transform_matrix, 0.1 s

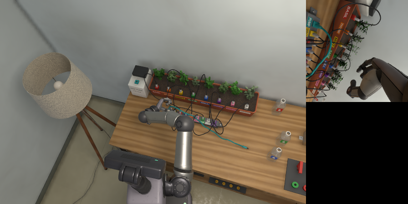R 547 -116 1062, 4 -91 -41, 100 4 1, 15, tips 14 20 90, 14 59 92, 6 37 62, -8 34 55. Base. Camera -122 -224 2460, 44 14 -89, 3 -99 -15
matrix: -0.005 0.999 0.041 0.547 0.409 0.040 -0.912 -0.116 -0.913 0.012 -0.408 1.062; gripper: 0.015; thumb: 0.014 0.020 0.090; index: 0.014 0.059 0.092; middle: 0.006 0.037 0.062; ring: -0.008 0.034 0.055
base: 0.000 0.000 0.000

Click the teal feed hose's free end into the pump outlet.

matrix: -0.005 0.999 0.041 0.547 0.407 0.040 -0.913 -0.116 -0.914 0.012 -0.406 1.062; gripper: 0.014; thumb: 0.013 0.020 0.090; middle: 0.006 0.036 0.062; ring: -0.008 0.034 0.054
base: -0.013 -0.045 -0.004
